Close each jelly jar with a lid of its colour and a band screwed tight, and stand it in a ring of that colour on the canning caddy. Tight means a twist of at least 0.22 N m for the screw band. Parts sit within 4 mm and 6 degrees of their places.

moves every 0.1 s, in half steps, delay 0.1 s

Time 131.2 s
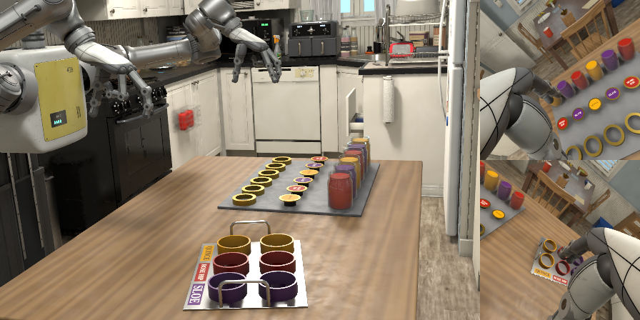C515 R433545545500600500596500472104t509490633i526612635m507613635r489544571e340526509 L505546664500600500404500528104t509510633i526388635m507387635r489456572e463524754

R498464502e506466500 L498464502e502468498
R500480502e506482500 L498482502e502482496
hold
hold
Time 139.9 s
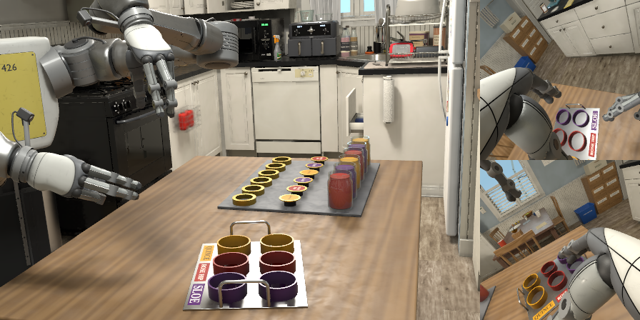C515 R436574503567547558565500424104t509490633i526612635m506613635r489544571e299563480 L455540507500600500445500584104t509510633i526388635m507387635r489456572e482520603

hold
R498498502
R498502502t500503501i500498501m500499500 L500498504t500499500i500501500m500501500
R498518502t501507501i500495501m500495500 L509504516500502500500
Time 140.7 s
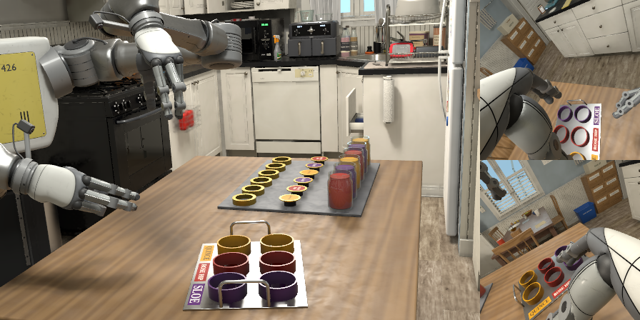C515 R436585503567547558565500424081t511503634i526599637m506601635r489544571e298570483 L463545519500600500457500590094t510503634i526394636m506392635r489456572e486523620

R498546504t500502500i500498498m500496500 L566546589500544500500t502490500i500510500m500511500e508504638
R498528500i500498499 L562546587500544500500t502490500i500510500m500511500
R496510500i500497499 L562548587500544500500t501495500i500505500m500511500
Rt500506500i500500501m500498500 L562548587500544500500t501495500i500505500m500505500
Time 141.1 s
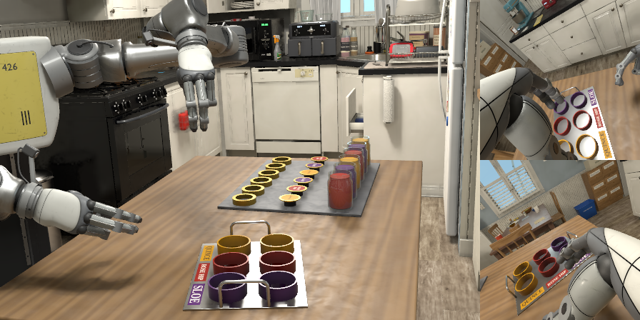C515 R436592503566547558566500425077t511505634i526598635m506598635r489544571e298575485 L476554536501600499485501599072t512493634i526405635m506404635r489456572e486522650

Rt500501500i500499500m500499500 L562548587500542502500i500502500m500501500
L562548587500542500500t501484499i499508500m500505499r500500498
L562550585500544500500t500499500i500502500m500502500r500501500
Rt500498500 L562550585500544500500
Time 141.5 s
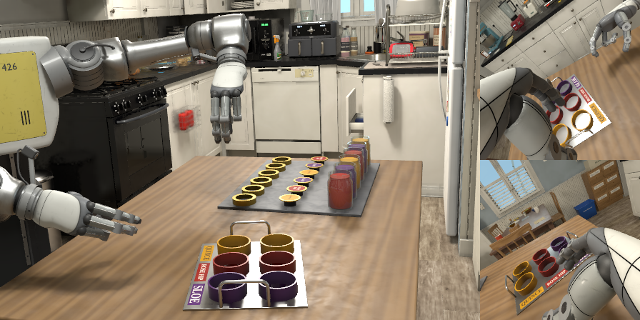C515 R436592503566547558566500425074t511506634i525596635m506597635r489544571e298575485 L490565554500600499517501599058t513484634i525410635m506410635r489456571e481517667

Rt500499500 L562550585500544500500r500500501
L562550587502546500500
L560552587502546500500
L560552585502546500500
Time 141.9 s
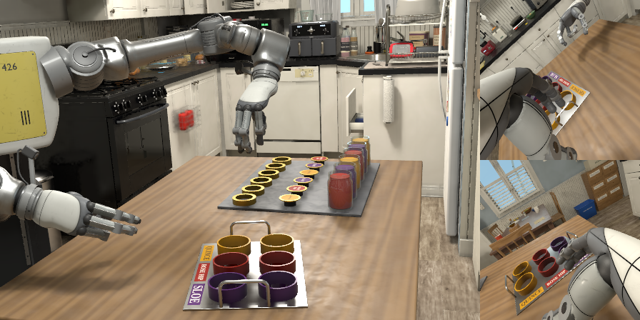C515 R436592503566547558566500425075t511506634i526596635m506597635r489544571e298575485 L504577573499600498548502588063t512489634i526410635m506410635r489456571e479518672

L560554587502546500500
L560554587502546500500e513542473
L558554585502544500500e515548467
L557552581504544500500e516558461
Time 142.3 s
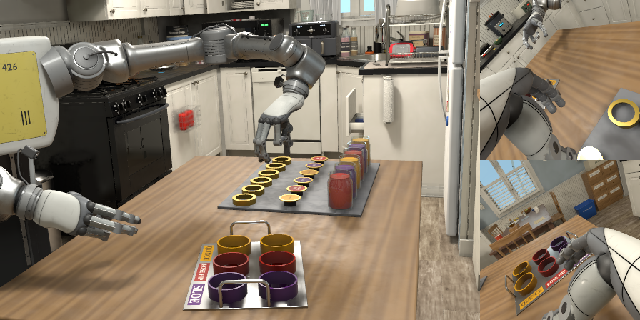C515 R436592503566547558566500425075t511506634i525596635m506597635r489544571e297575485 L518588592498600497574504567064t512489634i526410635m506410635r489456571e481527669

L555554578504544498500e516558451
L539548558504534498500e514548453
L521538533504522500500e508534462
L505524516504512500500
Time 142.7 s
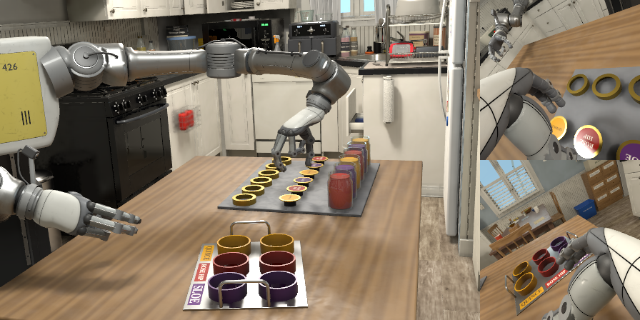C515 R436592503566547558566500425075t511506634i526596635m506597635r489544571e297575485 L529599606497600497589504545064t512489634i526410635m506410635r489456571e483535662

L498510506504506498500
L496502500
hold
hold
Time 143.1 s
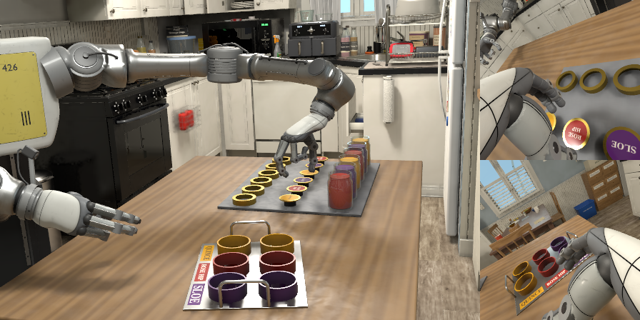C515 R436592503566547558566500425075t511506634i526596635m506597635r489544571e297575485 L529602607498600499591503542064t512489634i526410635m506410635r489456571e484537660

hold
hold
hold
L494496502
L492494502
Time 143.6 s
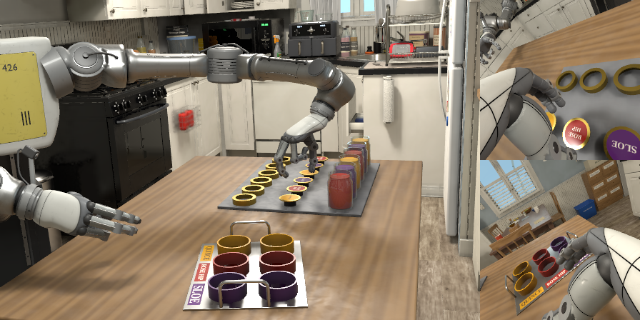C515 R436592503566547558566500425075t511506634i526596635m506597635r489544571e297575485 L529602607498600499591503541064t512489634i526410635m506410635r489456571e484536661

hold
hold
hold
L496512498
L496526498
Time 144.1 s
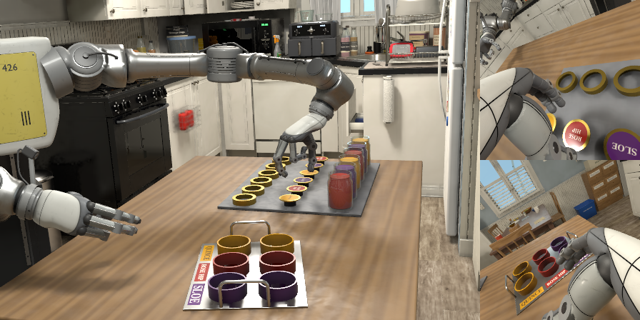C515 R436592503566547558566500425075t511506634i526596635m506597635r489544571e297575485 L529602607498600499591502542064t512489634i526410635m506410635r489456571e484537661

L494536498
L496536500
L496532500
L496524500t500497500i500502500m500502500
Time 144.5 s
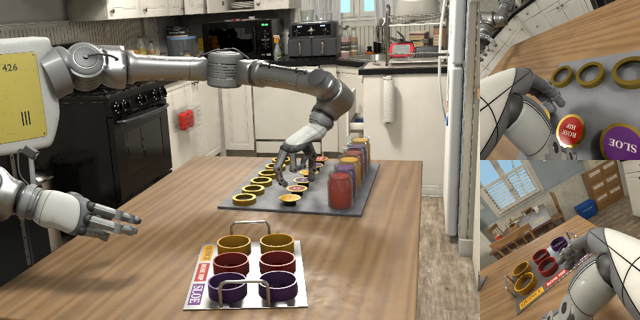C515 R436592503566547558566500425075t511506634i526596635m506597635r489544571e297575485 L528610606497600499591503541064t512489634i526410635m506410635r489456571e484541659

L496514500t501494500i500505500m500505500
L496506502
L496500502t501495500i500505500m500505500
Lt501496500i500505500m500505500
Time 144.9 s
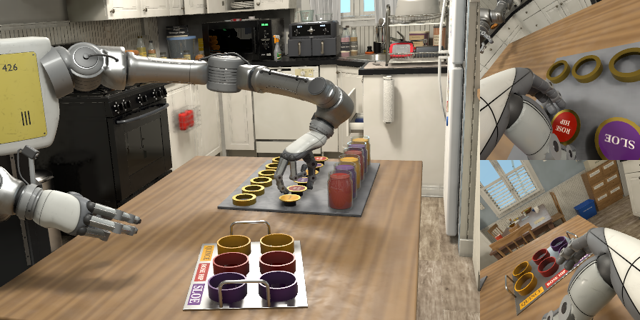C515 R436592503566547558566500425075t511506634i526596635m506597635r489544571e297575485 L528613606498600499591503542054t513484634i526414635m506414635r489456571e483543659

hold
Li500501500m500501500r500500499
R498502500 L498494500t500497500r500500498
R498520500 L496478500t500496500i500501500m500501500r500500497
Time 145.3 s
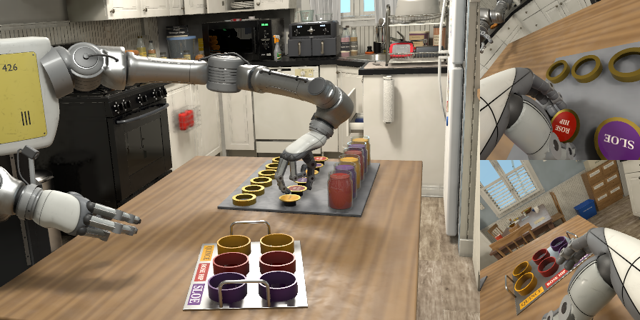C515 R436592503566547558566500425075t511506634i526596635m506597635r489544571e297575485 L528613606498600499591503542050t513482634i526417636m506417635r489456571e483543659

R498542502 L496460502500494500500i500502500r500500497
R496556502500502498500 L496450502500470500500i500503500m500503500r500500497
R496560500 L498446500500442500500
R496556502 L500440498500418500500e481430569
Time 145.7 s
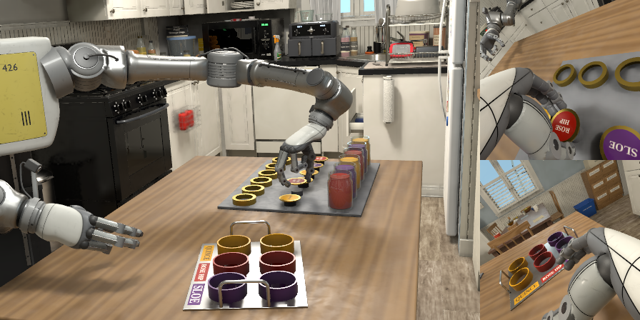C515 R436602503567547558566500425075t511506634i526596635m506597635r489544571e297583490 L528605606498600499584502555049t513482634i526417636m506417636r489456567e482535666

R496548502 L506434490498404500500t500496499e471408571
R496528502 L513436481498398500500e469404557
R498508498 L521444469498398500500e472412535
R498500498 L528454463498404500500e477432521
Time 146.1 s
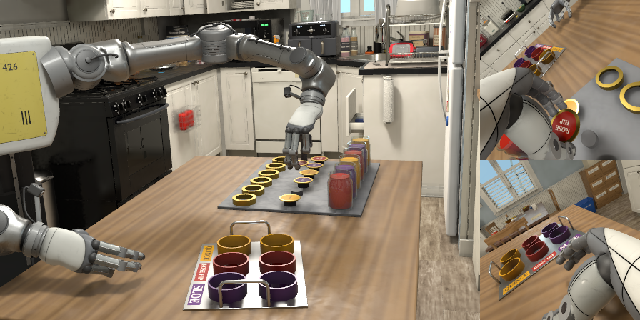C515 R436610504567547558566500424075t511506634i526596635m506597635r489544571e297587493 L531593603499600499528501596049t513482634i526417636m506418636r489456567e476515678

L530466461498410500500
L528476463498418498500
L526480463496426496500
L524482463496430498500
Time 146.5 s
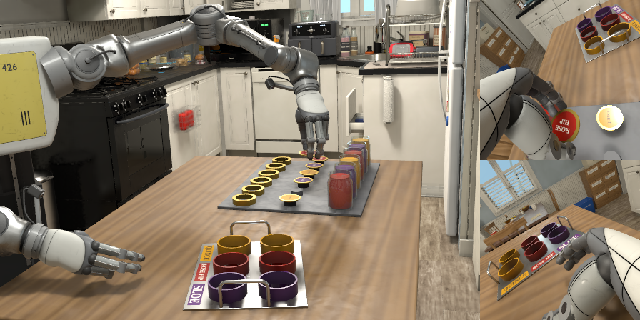C515 R436610503567547558565500424075t511506634i526596635m506597635r489544571e297587493 L538586595499600499465500594049t513482634i526417636m506418636r489456567e473508680

L524484461498430498500
L526488457500424498500
L532490455498418496500
L536494452498410496500
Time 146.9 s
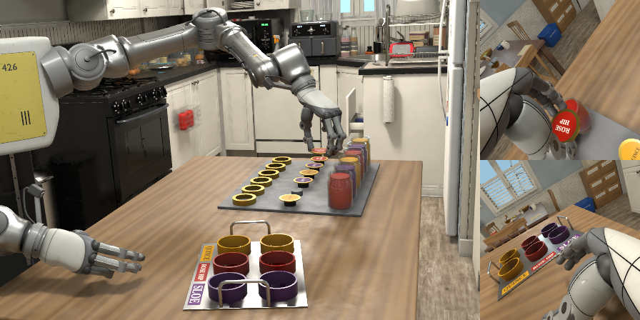C515 R436610503567547558565500424075t511506634i526596635m506597635r489544571e297587493 L544584587500600499421500561049t513482634i526417636m506418636r489456567e477517676

L534498451500410496500
L524506465500430496500
L509512480500456496500
L500512496502478498500
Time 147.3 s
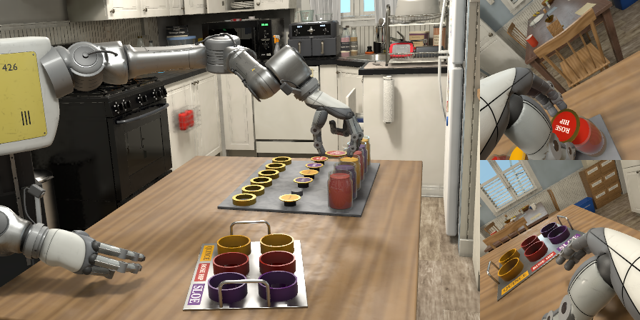C515 R436610503567547558565500424075t511506634i526596635m506597635r489544571e297587493 L551585578502600499400502507049t513482634i526417636m506418636r489456567e483532662

L498506502
L498502502
hold
hold
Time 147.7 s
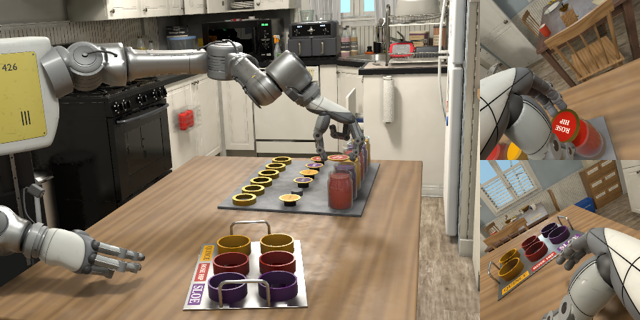C515 R436610503567547558565500424075t511506634i526596635m506597635r489544571e297587493 L551586578502600500400502504049t513482634i526417636m506418636r489456567e484534660

hold
L498516502
L500534504
L500538502
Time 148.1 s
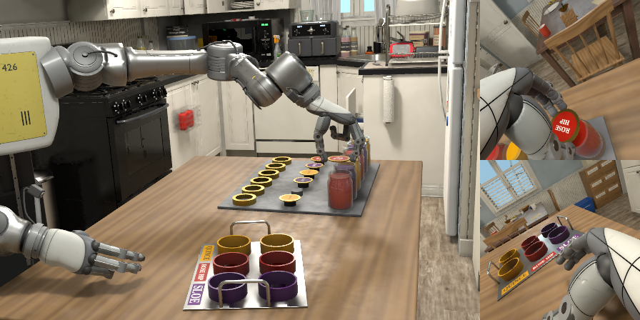C515 R436610503567547558565500424075t511506634i526596635m506597635r489544571e297587493 L551589578502600500400502504049t513482634i526417636m506418636r489456567e484536660

L498528500t500497500m500501499
L496516500t500499500i500501500m500501500
Lt500501500i500499500m500499500
hold
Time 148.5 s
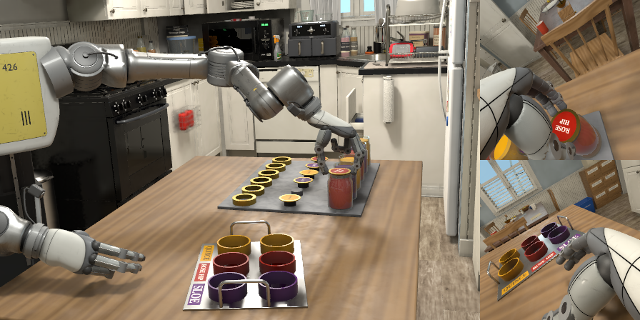C515 R436610503567547558565500424075t511506634i526596635m506597635r489544571e297587493 L552595578502600500400502504049t513482634i526417636m506417636r489456567e484538660

L498498502t500501500i500499500m500499500
Lt500501500i500498500m500499500
Lt499503500i500497500m500497500
Lt499505500i500494500m500493500r500500501
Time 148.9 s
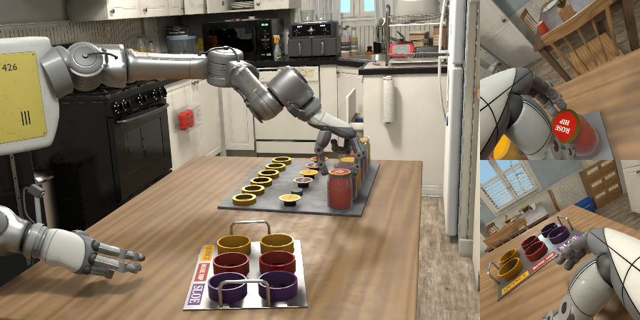C515 R436610503567547558565500424075t511506634i526596635m506597635r489544571e297587493 L552595578502600500400502504052t513484634i526415636m506416636r489456567e484538660

Lm500494500r500500503
Lt500502500m500497500r500500504
L496492500
L496474502
